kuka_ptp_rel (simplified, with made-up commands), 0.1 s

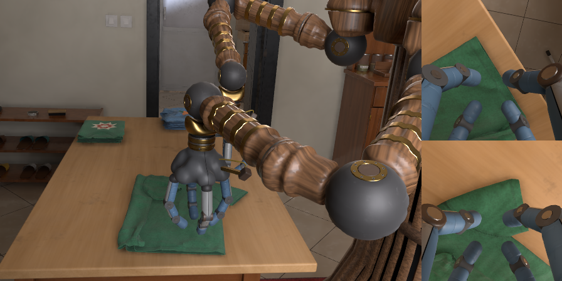R joints 39 107 -113 136 85 -62 12, 459 -116 85, 0 0 -100, 12 99 0, 46, tips 0 -33 179, 33 0 179, 0 33 179, -33 0 179. L joints 54 74 -91 122 75 -97 -12, 569 199 88, 0 0 -100, -18 98 0, 46, tips 0 33 179, 33 0 179, 0 -33 179, -33 0 179. Torso joints 249. Base. Camera 655 1064 584, -12 -94 -33, -99 10 5

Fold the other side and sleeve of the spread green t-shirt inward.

R: PTP_REL {A1 -0.09, A2 -0.16, A3 -0.08, A4 0.43, A5 -0.34, A6 -0.12, A7 -0.59}
R: GRIP(46.7)
L: PTP_REL {A1 0.18, A2 0.17, A3 -0.40, A4 0.68, A5 -0.02, A6 0.25, A7 -3.41}
L: GRIP(46.5)
